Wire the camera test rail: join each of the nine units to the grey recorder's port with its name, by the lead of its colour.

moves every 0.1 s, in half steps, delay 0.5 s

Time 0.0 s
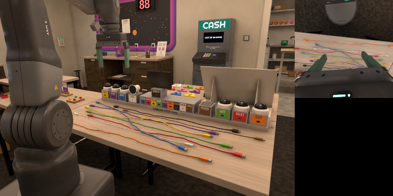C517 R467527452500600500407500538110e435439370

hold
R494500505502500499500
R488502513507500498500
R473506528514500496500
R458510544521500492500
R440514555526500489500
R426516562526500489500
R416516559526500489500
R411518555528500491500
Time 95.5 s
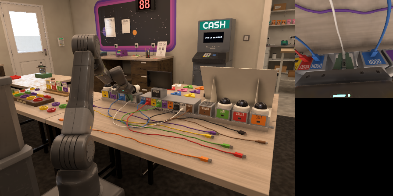C517 R470601573527587541416500555009e436506469

hold
R501498498
hold
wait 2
R498490493
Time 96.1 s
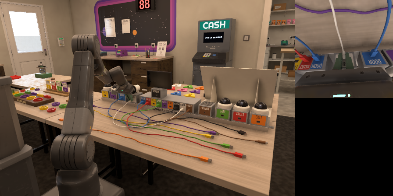C517 R470601573527587541416500555019e436506469

R493480490
R482466482
R470454481500494500503
R448452487500480500500
R428460496502466501500
R415476506500452500500
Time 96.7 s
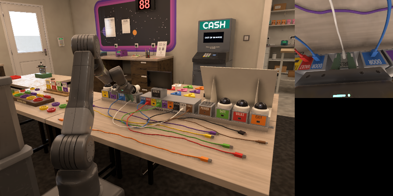C517 R470600572527587541417500555019e436506468

R411488513500442500500
R409494519500440500500
R409496519500440500500
R409500519499438502500
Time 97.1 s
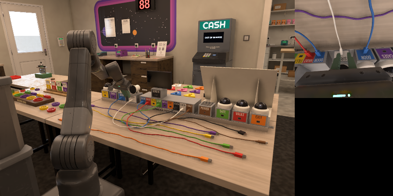C517 R461591570523587544411500547022e432501461

R409500519501438502500
R411500520502438501500
R411502518500438500500
R412506516500438500500
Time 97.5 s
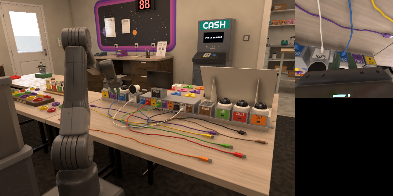C517 R442589573504587549400501507022e429501461

R414514514500438500500
R424530511499440502500
R438546507499444502500
R460552503502454501500
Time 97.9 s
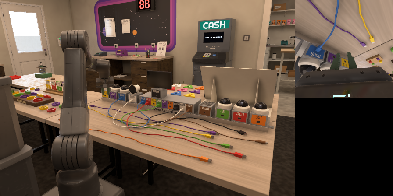C517 R422590578482587546407500462022e426504466

R480546498502466501500
R495532496500482500500
R501520498
R501510498
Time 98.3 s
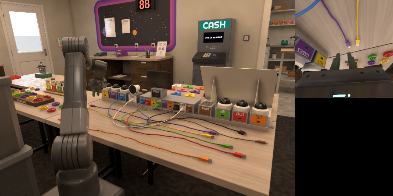C517 R405595581463587533433500426022e423512475

hold
hold
hold
R500508500500498500500
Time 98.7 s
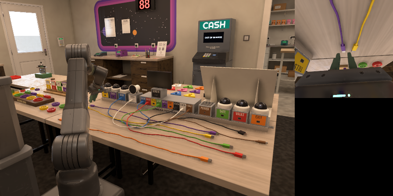C517 R401604582457587525450500414022e423517480

R500518500
R500524500500498500500
R500520500
R501516498
R501510498
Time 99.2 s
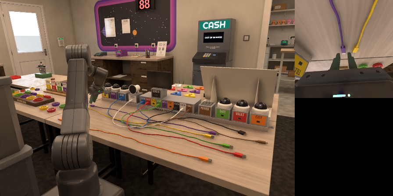C517 R400605582457587525449500414022e423517481

R501504498
hold
R501498498500500500477
hold
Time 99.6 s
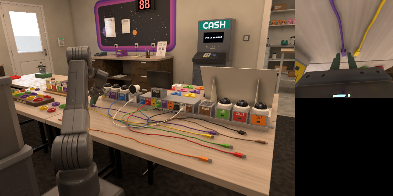C517 R400610582457587524451500413022e423519483

hold
hold
hold
hold
hold
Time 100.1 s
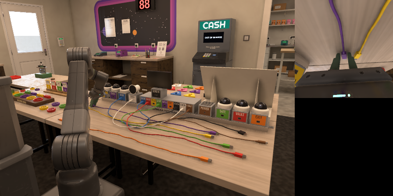C517 R400611582457587524451500413022e423520483

hold
R501494496
R501488496
R501480498
R501472498
R502466499500504500500
R504462499502514501500
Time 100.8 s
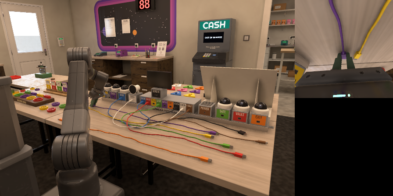C517 R400611582457587524451500413014e423520483

R508462500502530501500
R514462502500544500500
R520464502500554500500
R527468502501558498500
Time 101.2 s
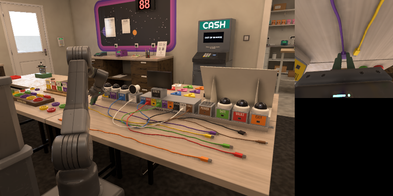C517 R401606582457587525450500414014e423518482

R531472501501560498500
R535480500500560500500
R542486500502560501500
R544492500502560501500
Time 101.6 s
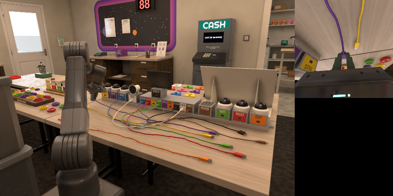C517 R403599583466587536427500432014e422512475

R543498502500560500500
R543502504500560500500
R541508508500560500500
R540508512502560501500
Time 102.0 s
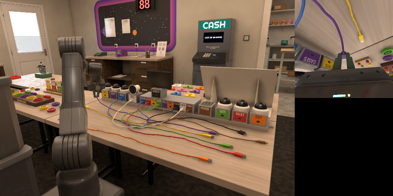C517 R411595583485587547405500470014e420508470

R537512515502558501500
R533512516500554500500
R528514519500542500500
R523514519500528500500
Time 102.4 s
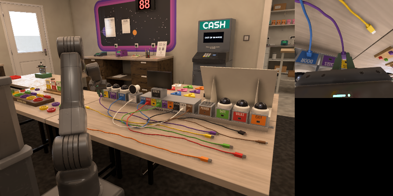C517 R420595585507587549401500513014e419509471

R518512518502514501500
R513510514
R508504509
R505502504500500500500
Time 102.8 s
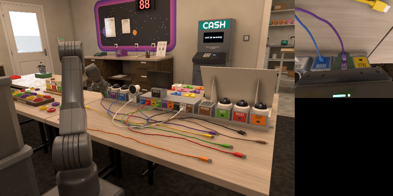C517 R427598589525587543413500549014e417515477

R502500501
hold
hold
hold
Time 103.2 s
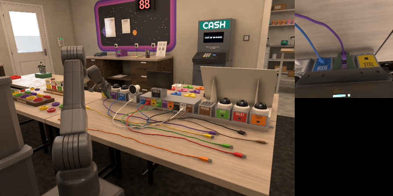C517 R430601592527587542416500555014e417519481

R504496501
R505496506
R507498506
R507498506
R506498508
R506498508
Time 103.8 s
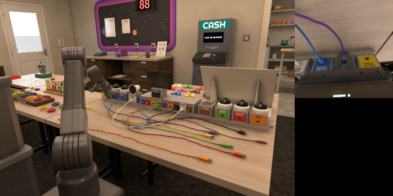C517 R430601593527587542416500555014e417519482

R508496509
R509498511
R511498514
R511498514
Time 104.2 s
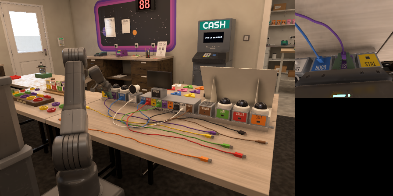C517 R431601595527587542416500555014e418521483

R512498516502500499500
R514498517
R512498516
hold
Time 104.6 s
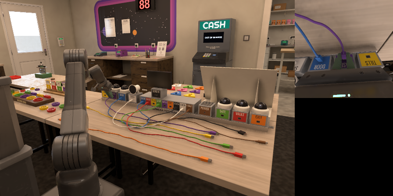C517 R432601596527587541416500555014e418522485

R505498506
R502498501
R501498498
R501498496
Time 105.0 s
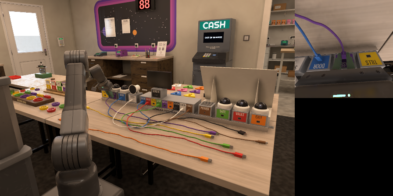C517 R433601597527588540417500555014e418523486

R501498496
hold
hold
R501498496500500500510
